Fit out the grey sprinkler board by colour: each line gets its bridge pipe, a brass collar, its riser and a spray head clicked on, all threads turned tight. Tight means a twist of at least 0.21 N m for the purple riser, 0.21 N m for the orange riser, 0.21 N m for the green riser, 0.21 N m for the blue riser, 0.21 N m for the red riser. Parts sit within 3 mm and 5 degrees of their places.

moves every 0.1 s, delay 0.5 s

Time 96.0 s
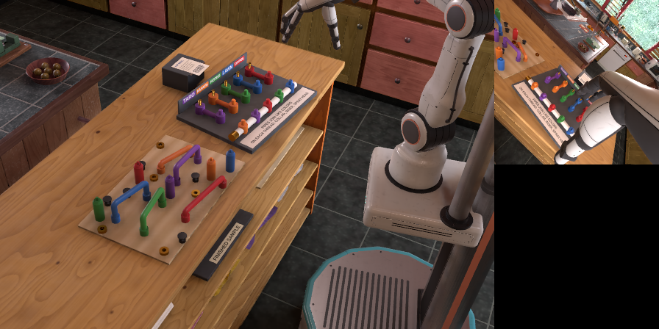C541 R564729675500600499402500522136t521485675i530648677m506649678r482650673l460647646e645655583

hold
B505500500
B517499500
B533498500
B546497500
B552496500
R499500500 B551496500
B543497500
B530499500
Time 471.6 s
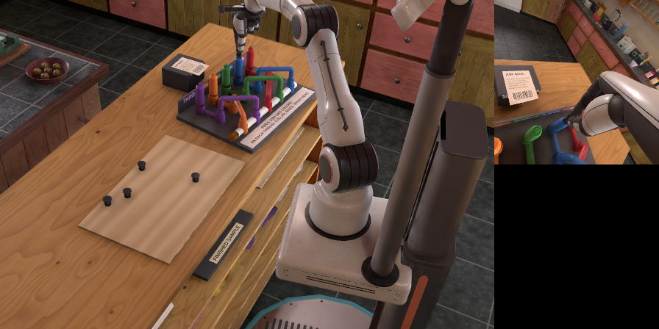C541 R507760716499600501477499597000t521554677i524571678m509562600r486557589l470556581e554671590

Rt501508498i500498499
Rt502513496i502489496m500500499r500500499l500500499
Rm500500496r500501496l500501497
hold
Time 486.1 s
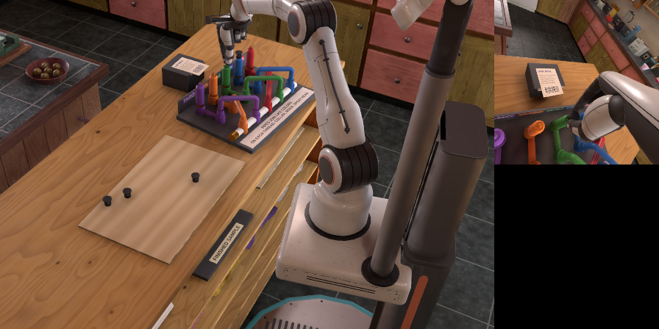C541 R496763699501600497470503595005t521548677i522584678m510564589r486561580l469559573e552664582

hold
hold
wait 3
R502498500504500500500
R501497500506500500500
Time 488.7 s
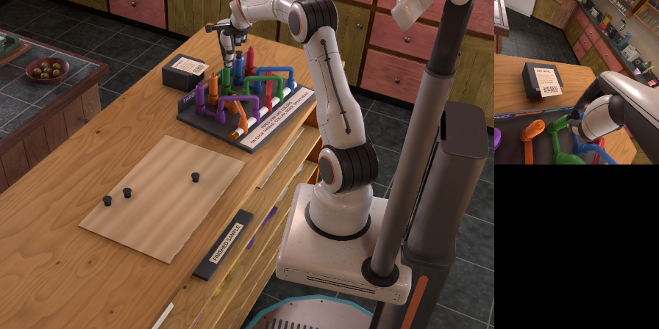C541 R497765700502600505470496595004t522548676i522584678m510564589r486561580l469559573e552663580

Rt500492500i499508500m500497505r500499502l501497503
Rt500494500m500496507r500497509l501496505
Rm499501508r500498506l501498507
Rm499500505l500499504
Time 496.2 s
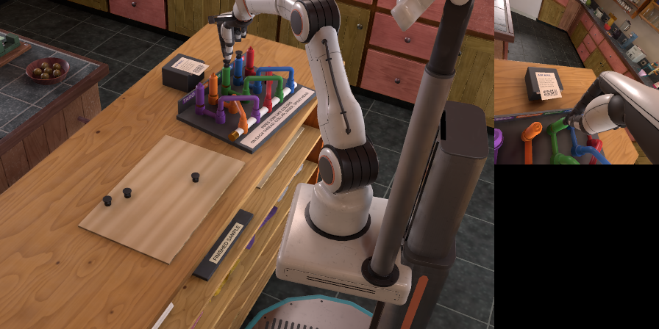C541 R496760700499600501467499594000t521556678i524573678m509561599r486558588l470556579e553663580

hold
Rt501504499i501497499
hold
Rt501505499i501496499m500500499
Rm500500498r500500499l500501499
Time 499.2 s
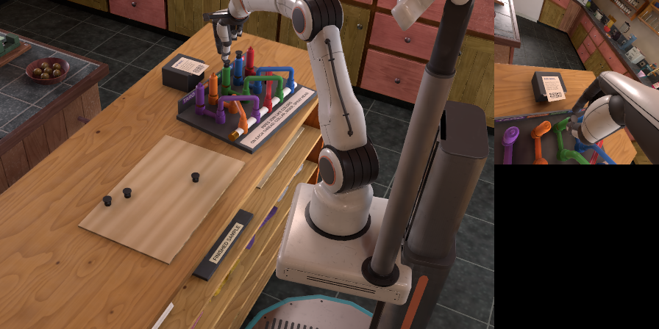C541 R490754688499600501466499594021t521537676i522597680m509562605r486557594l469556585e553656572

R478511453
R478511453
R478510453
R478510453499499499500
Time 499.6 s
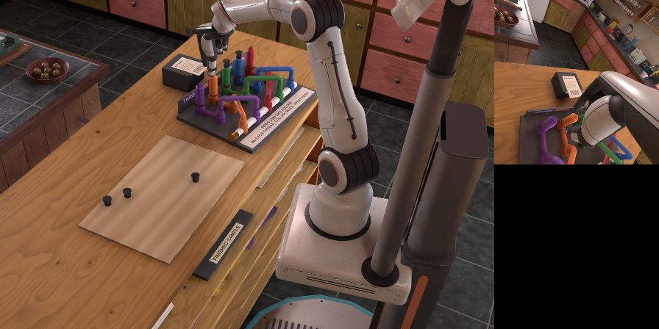C541 R480758668500600501466499594022t521536676i521597678m509562605r486557594l469556585e551651562

R478511453
R479511454499499500500
R478511453
R478511453498499500500
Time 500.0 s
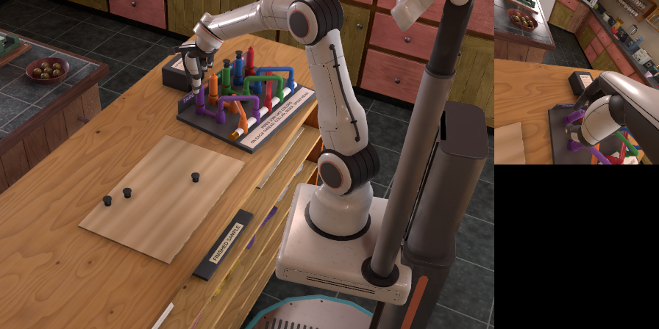C541 R469763649500600500466500594021t521537676i521597678m509562605r486557594l469556585e549649554

R479511454
R479511454
R478510453
R478510453499499500500
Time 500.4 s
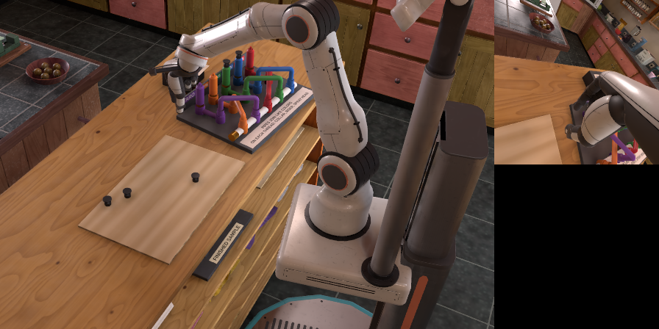C541 R459768628500600500464500593021t521537676i521597678m509562605r486557594l469556585e546648548

R479511454
R479511454498499500500
R479510455
R478510454
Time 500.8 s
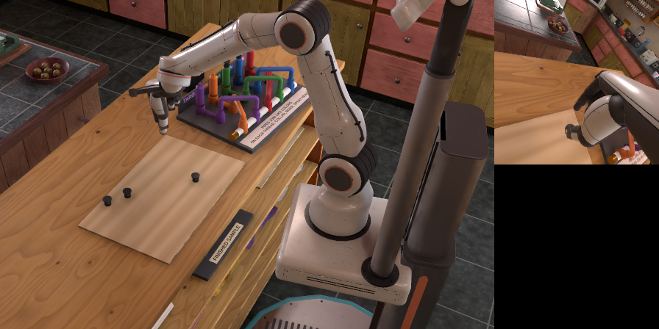C541 R448773609501600499464501593021t521537676i521597678m509562605r486557594l469556585e541649543

R479511454499499500500
R479511454
R479511454
R480510456
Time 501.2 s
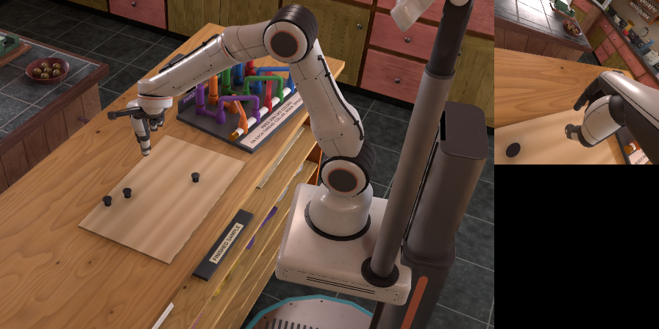C541 R438778589501600498463502593021t521537676i521597678m509562605r486557594l469556585e534651538

R483510462499499500500
R487510471498499500500
R492507482
R497502493
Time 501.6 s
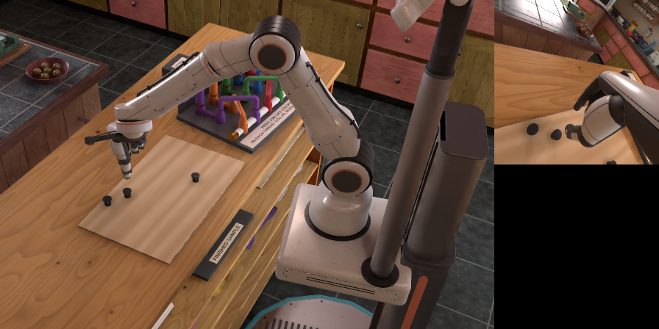C541 R427783569502600498463503593021t521537676i521597678m509562605r486557594l469556585e526656532

hold
hold
R501499501
hold
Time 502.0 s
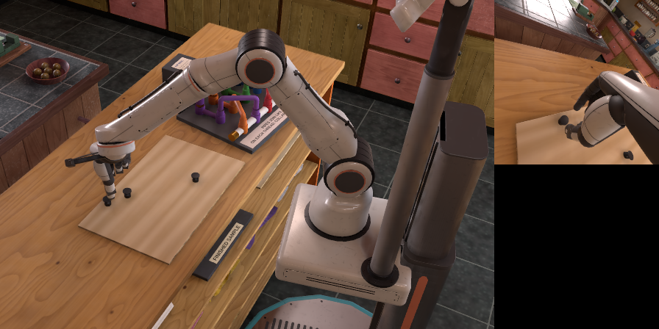C541 R421787556502600497462504593021t521537676i521597678m509562605r486557594l469556585e520660527

hold
R501499502
hold
hold
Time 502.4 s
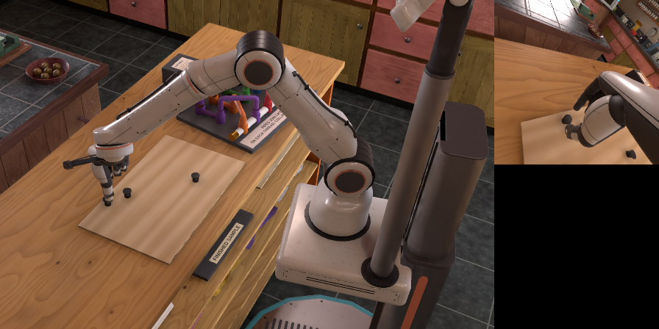C541 R420787555502600496462504592021t521537676i521597678m509562605r486557594l469556585e520660527

hold
R500509500
R500518500
R501521500
R501516500
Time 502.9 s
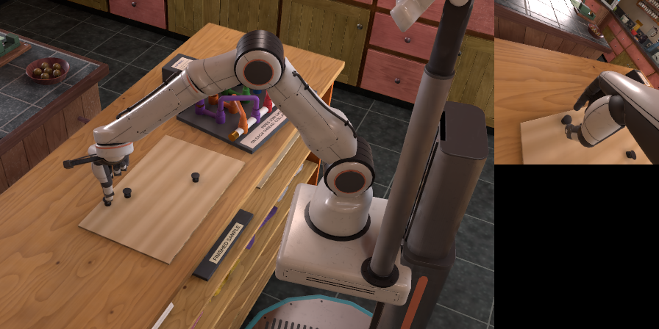C541 R420787556502600496462504592021t521537676i521597678m509562605r486557594l469556585e520660527

R501509500
R501503500
hold
hold
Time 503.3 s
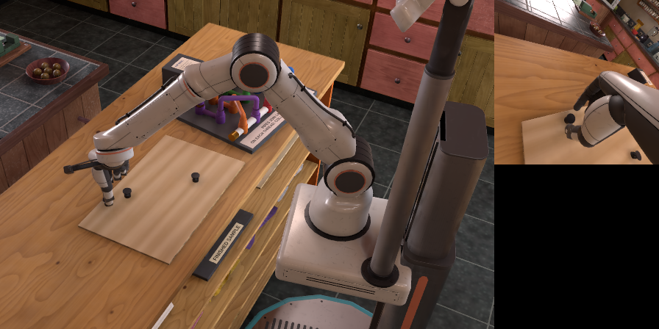C541 R420793556502600496462504592021t521537676i521597678m509562605r486557594l469556585e517663527

Rt500502500i500499500
Rt500504500i500496500
hold
Rt500503500i500496500
Rt500503500i500496500
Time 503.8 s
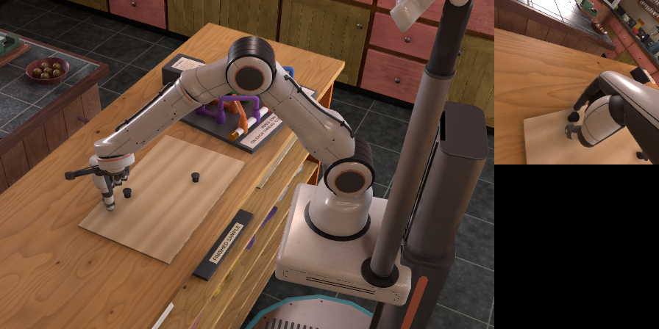C541 R420796555502600496462504592021t521537676i521597678m509562605r486557594l469556585e515664527

R501499501500499500500t500503500i500496500
Rt500503500i500496500
Rt500503500i500496500
Rt500503500i500496500
Rt500503500i501496500
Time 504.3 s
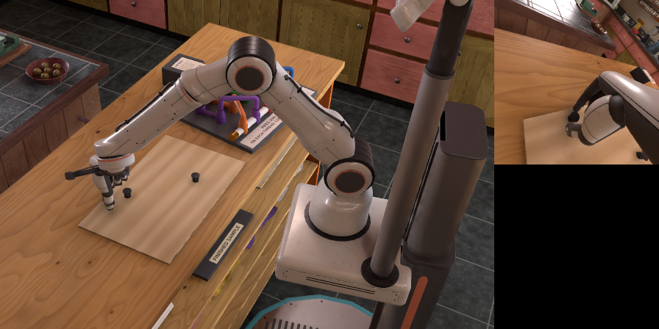C541 R420796555502600496462504592014t521542676i522592678m509561605r486557594l469556585e516664527

Rt500499500i500498500
Rt501503499i501496498r500500499l501500499
Rt501508498i501491497m500500496r500500496l501500496
Rt501513496i502489496
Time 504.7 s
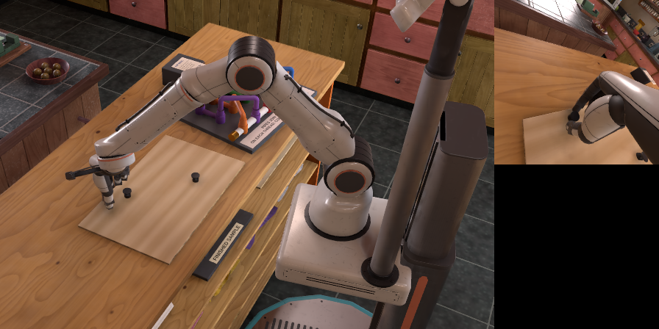C541 R420796556502600496461504592008t521545676i522588679m509561605r486557594l469556585e516664528

R502497501t501512497m500500495r500500496l501501496
R503488504i501489497m500500495r500500496l501501496
R505478509r500500496
R511473523m500500496r500501496l500501497
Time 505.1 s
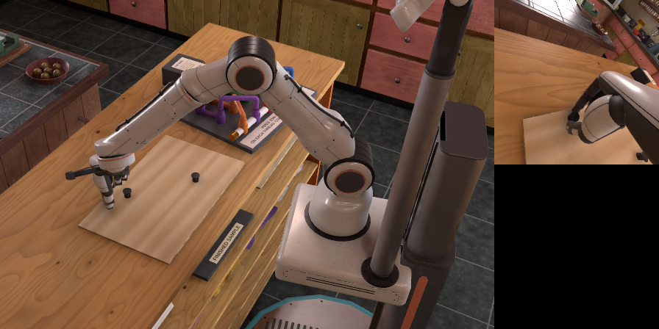C541 R420796556502600496461504592007t522545676i523585678m509562604r486557592l470556583e516664528

R518473537m500500496r499501496l500501497
R523476546
R524481548m500500496r499501496l500501497
R523485549m500500496l500501497
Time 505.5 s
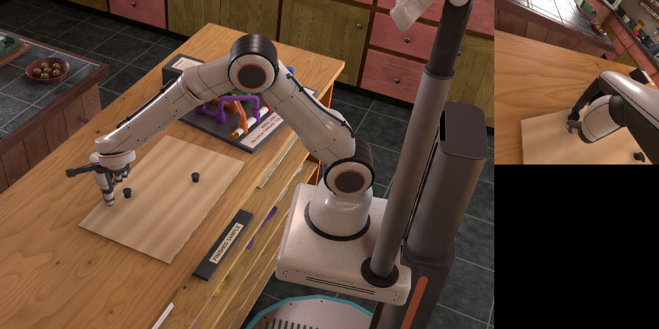C541 R421791557502600496461504592005t522547676i522584678m509562598r486557587l470557578e518661528

R523486549500501499500
R524486549m500501497r500502498
R524487549500500500500
R525487550
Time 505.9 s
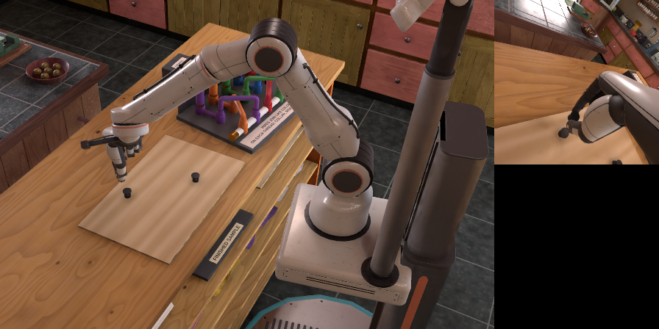C541 R430781575501600496461504592006t522546676i522584678m510562594r486558583l469558575e529654535

R525486550t501511497m500501500r500502499
R525486549
R523487548
R524487549500501499500
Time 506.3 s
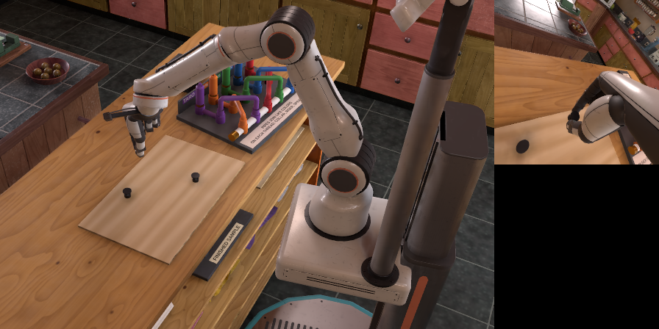C541 R439776593502600495462505592006t522546676i522584678m510563590r486559580l469559573e534651539

R524487549
R524487549
R524486549
R525486549
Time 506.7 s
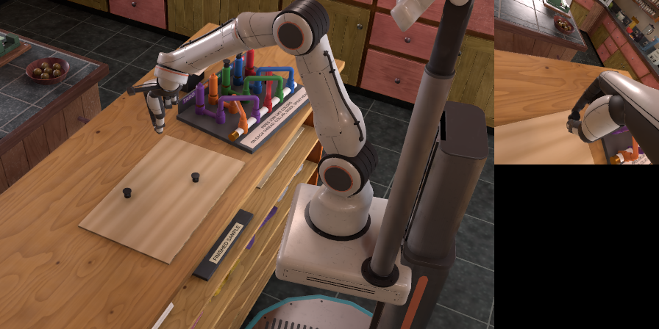C541 R450771615502600495461506592005t522548676i522583677m510564589r486561579l469559572e541649545

R525487548
R524487548500500500500
R524487549
R524488549
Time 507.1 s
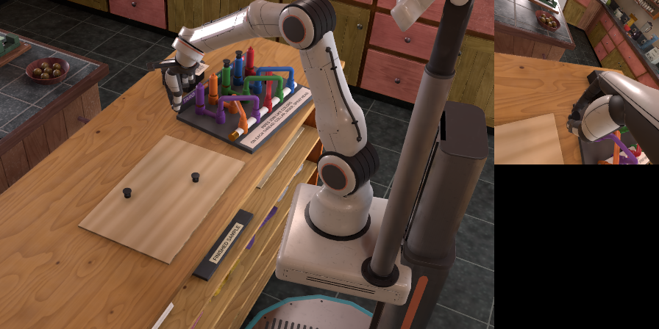C541 R462765638502600494462507592005t522548676i522583678m510564589r486561579l469559572e546650553

R524490548
R524496546
R522502544
R516510530
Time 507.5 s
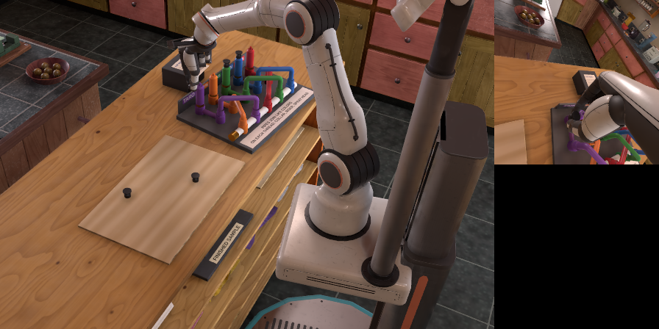C541 R473760660502600493461508592005t522548676i522583678m510564589r486561579l469559572e549652562

R508513515501500500500
R503509505
hold
hold
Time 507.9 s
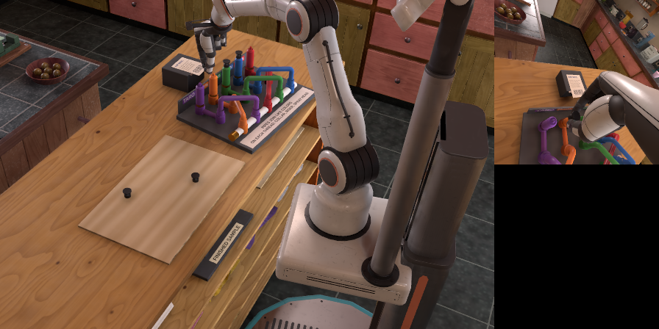C541 R484758680502600492461508592005t522548676i522583678m510564589r486561579l469559572e550658572

hold
hold
hold
R500499497
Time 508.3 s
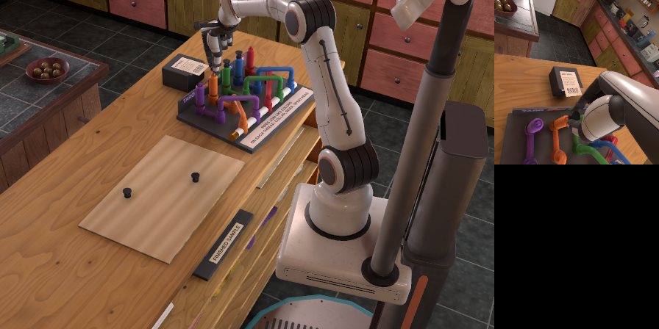C541 R486762685502600493461508592005t522548676i522583678m510564589r486561579l469559572e550660576

hold
R500498497
R501498498
hold
hold
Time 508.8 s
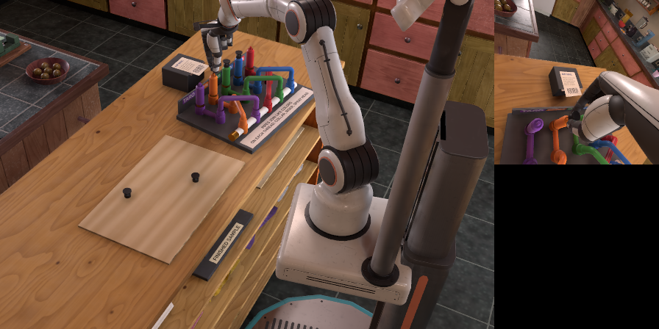C541 R486762684503600493461507592005t522548676i522583678m510564589r486561579l469559572e550660576

R501501499504501500500
R501503498507500499500
R501504496508500499500
R501503496507500500500
R501504497
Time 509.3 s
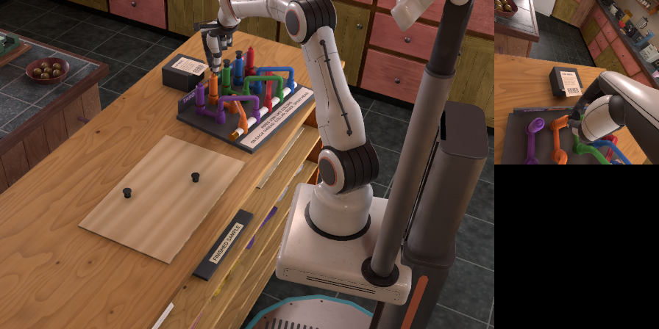C541 R486762684502600493461507592005t522548676i522583678m510564589r486561579l469559572e550660575

R501504498
R501502499501500500500
hold
hold
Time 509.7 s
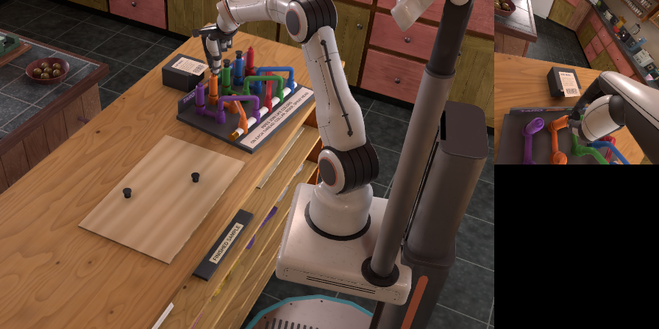C541 R486764684504600503462499592005t522548676i522583678m510564589r486561579l469559572e550658572

hold
Rt501505499i501495499
Rt500499500i500499500
Ri500501500
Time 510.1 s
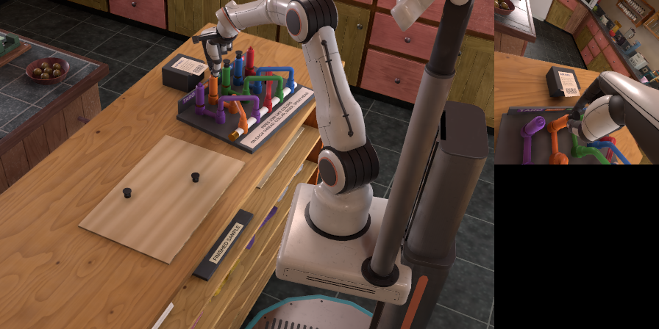C541 R486766684504600505462497592005t522548676i522583677m510564589r486561579l469559572e550658572

Rt500498500i500501500
Rt500498500i500502500
Rt500497500i499503500
Rt500494500i499507500m500498504r500498505l500500503
Ri499507500m500499505l500499505
Rm499498510r500497510l501496506
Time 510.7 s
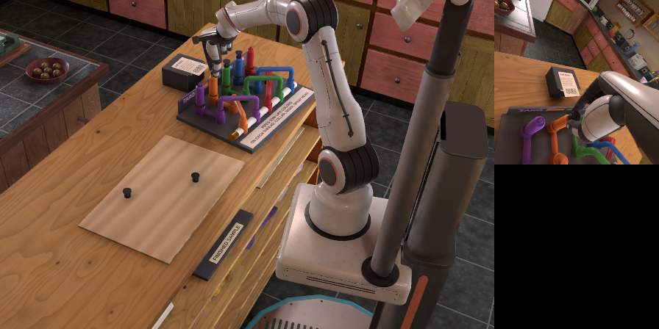C541 R486765684504600505462497592007t522546676i522585678m510564589r486561579l469559572e550657572

Rt500499501m499500507l501497507
R500494499499500500500i500501500r499500505l500500504
R501487499498499502500m500500503r500500503l500501504
R501481500498499503500m500500503r500500503l501500503
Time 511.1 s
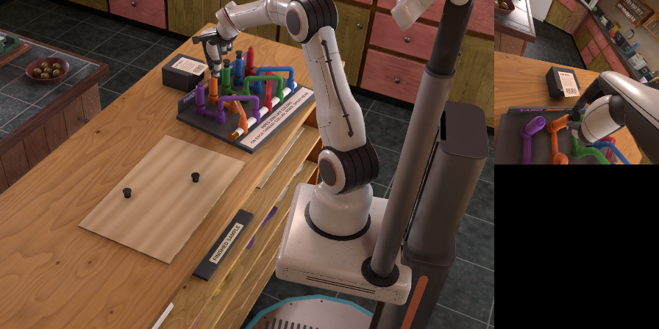C541 R486766684504600505462497592014t521541676i522590678m510563592r486560582l469559574e550658572

R502480500497500503500m500500503l501500502
R502484500498500502500m500500503r500500502l501499501
Rm500500503
Rm500500503
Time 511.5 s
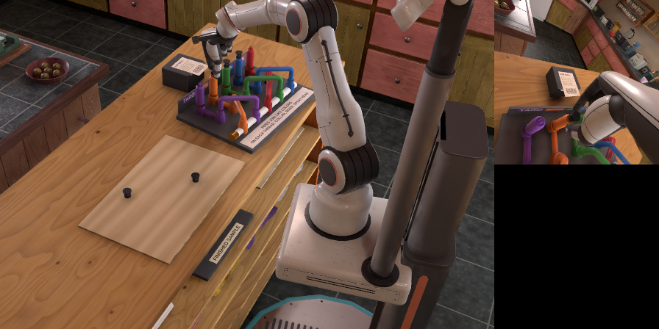C541 R486764684503600504462498592018t521539677i522594678m509562599r486558590l469556581e550657572

hold
hold
Rt500506500i500495500
hold
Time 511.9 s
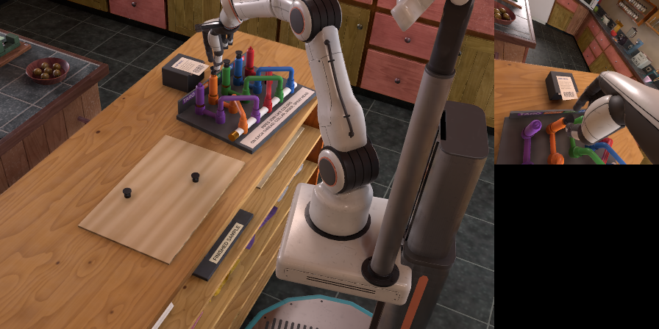C541 R487758684500600501461499592017t521539677i522594678m509561603r486558593l470556584e552656571

Rt500506500i500495500
Rt500505500i500495500
Rt500505500i500495500
Rt500505500i501495500
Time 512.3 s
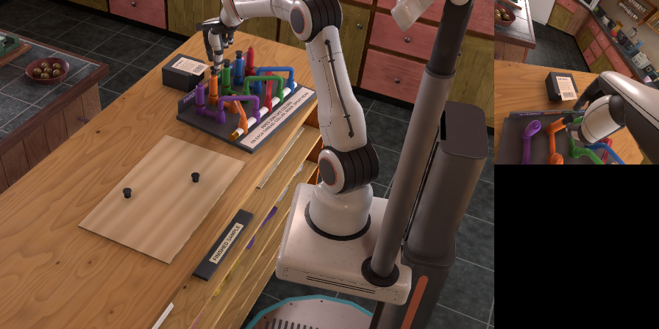C541 R486758684500600501461499592016t521541677i522594678m509561605r486557594l470555584e552656571

Rt500505500i501494500
Rt500505500i501495500
Rt500505500i500494500
Rt500505500i500495500
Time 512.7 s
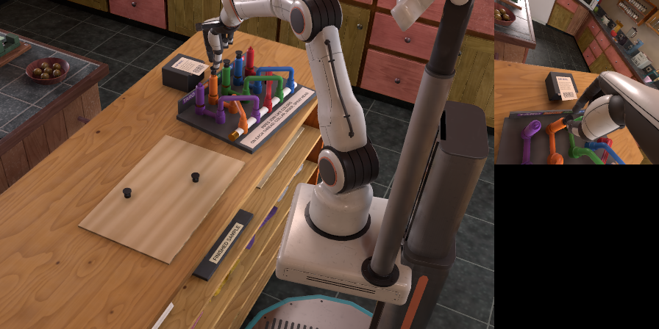C541 R486758684500600501461499592005t521548677i522587678m509561605r486557594l470555584e552656571

Rt500505500i501494500
Rt500502499i501497499
Rt500506498i501493498m500500498r500500498l500500499
Rt500510497i501490497m500499495r500500496l501500496
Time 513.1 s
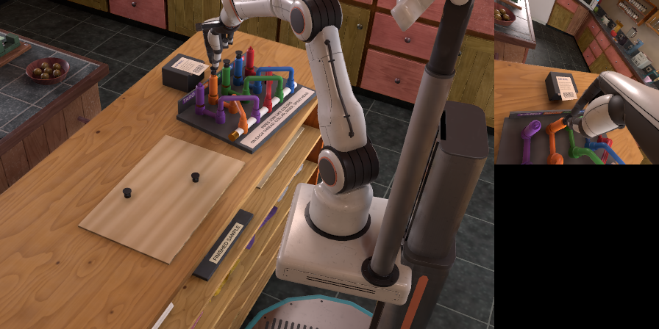C541 R486758684500600501461499592000t522554677i523580678m509561605r486557594l470555584e552656571

Rt500505499i500495499r500500496
Rm500500495r500500496l501501496
Rm500500496r500500496l500501497
R501501499m500501497r499501497
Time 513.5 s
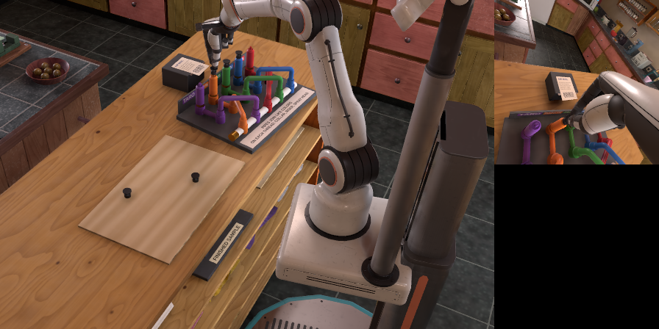C541 R486758684500600501461499592000t522558677i524576678m509561605r486557593l470555584e552656571

R501505499499499501500i501496499m500501498l500501499
R501508499
R501507500i501496499
R500506499t501506498i501494498
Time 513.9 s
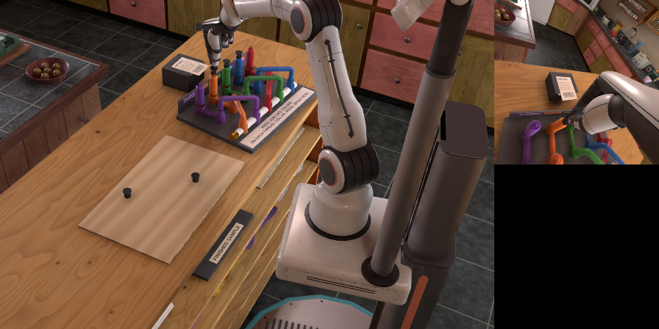C541 R486758684500600501461499592000t521558677i523575679m509561598r486557588l470556579e552656571

R500509498t501509497i501492497m500500499r500501498l501500499
R499512498t501511497i501490497m500501497r500501497l500501497
R500516498t501512496i501489496m500500496r500501496
R500517498i502489496m500500496r500501496l500501497
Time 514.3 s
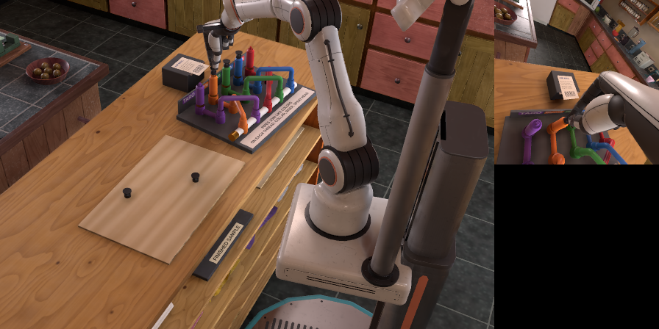C541 R487760684499600500460499592000t521558677i524576679m509562597r486558586l469557578e552657572

Rm500501496r500501497l500501497
Rr500502498
hold
hold
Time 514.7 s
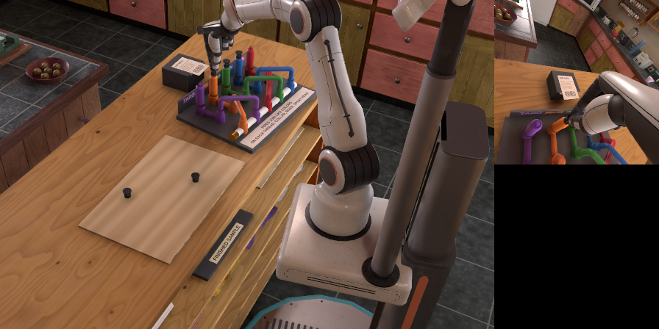C541 R486761684499600501460499592000t520557677i523574679m509563594r486559583l469558576e551657573

R501507498
R501501498m500500499r499501499
R501497499
R501493499
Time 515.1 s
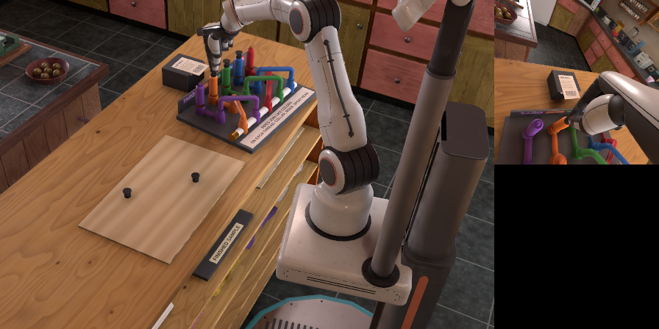C541 R486762684498600501460499592000t520557677i523575678m509564590r486561580l469559573e551657573

hold
R500495499i501491497r500500499
Ri502490497
hold
hold
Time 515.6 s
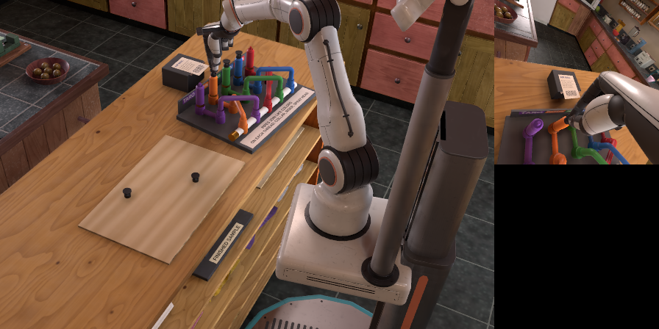C541 R486761684499600500460500592000t521558677i524574678m509564589r485561580l468559573e552657572

R501503498501499500500i501490496l501500500
R502506498
R502507499501499500500
R501508499t501509498i501493498m500501499l500500499
Rt502512497i502491497
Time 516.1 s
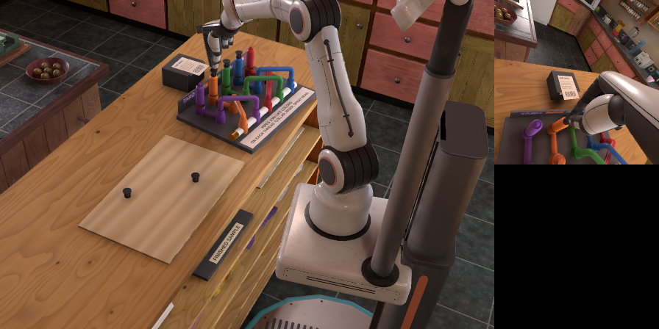C541 R486760684499600500460499592000t521558677i524574679m509564589r485561579l468559572e552657572

R501508498l501500500
R501506498t502512496m500500501
R500503498
R500498498
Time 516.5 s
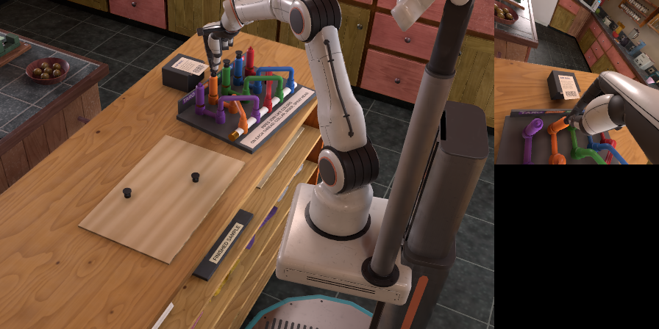C541 R486761684499600502459498591000t521557677i524574678m509564589r485561579l469559572e552657572

R500495498
R500494499
hold
hold
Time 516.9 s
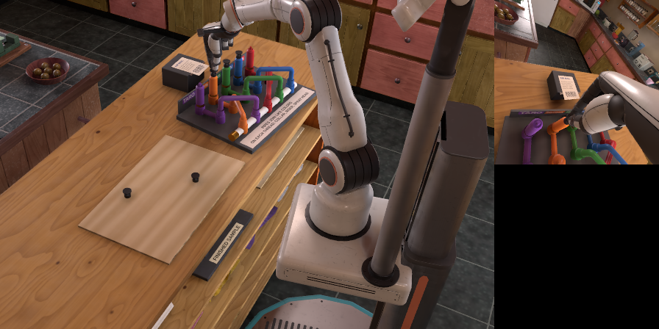C541 R486761684499600502459498591000t521558677i524574678m509565589r485561579l469559572e552657572

hold
R498493492t501508497i500493497m500499501r500500501l500500501
R494488483t501496499i499504499m500498506r500497504l501500504
R488491469499499500500t501483500i498517500m500496508r500499507l501497509
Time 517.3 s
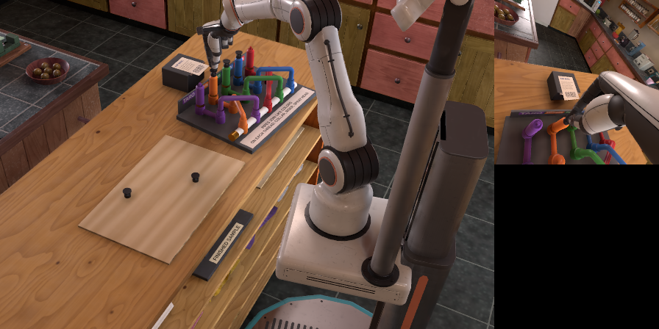C541 R486760684499600502459498591000t521559677i524574678m509565589r485561579l469559572e552657572

R485500459499499499500t500479500i498521500m500499512r500498508l501497510
R482507452
R480509450m499501506r500500503l501499504
R481510451499499500500t500498500m499500503r500500503
R481511453r500500503
